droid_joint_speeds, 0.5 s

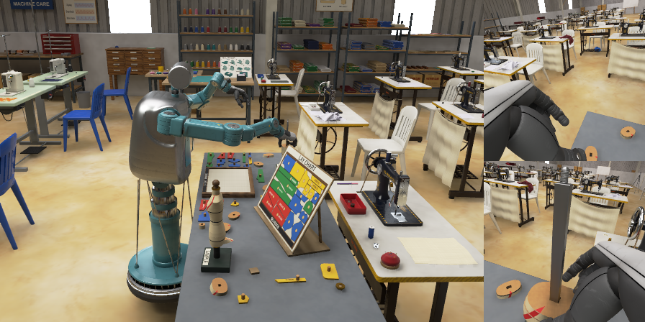R joints 90 9 -83 61 62 -43 71, 685 60 156, 2 58 -82, 100 -2 1, 41, tips 15 8 125, 15 85 126, 6 43 74. L joints 60 71 -14 139 63 -101 103, 457 320 327, 43 -38 -82, -70 -71 -4, 23, tips 15 -20 124, 15 -74 125, 7 -44 74. Torso joints 258. Base. Camera 374 -2191 854, 3 94 -33, 100 -2 1

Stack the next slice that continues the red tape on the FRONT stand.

[0.10, 0.53, 0.11, 0.70, 0.04, -0.25, 0.12, 0.57, 0.000, 0.000, 0.000, 0.000, 0.000, 0.000, 0.000, 0.000, 0.000, -0.08, -0.34, -0.51, -0.10, -0.81, -0.24, 0.38, 0.57, 0.000, 0.011, 0.000, 0.000, -0.011, 0.000, 0.000, 0.000, 0.000, 0.000, 0.000, 0.000, 0.000]
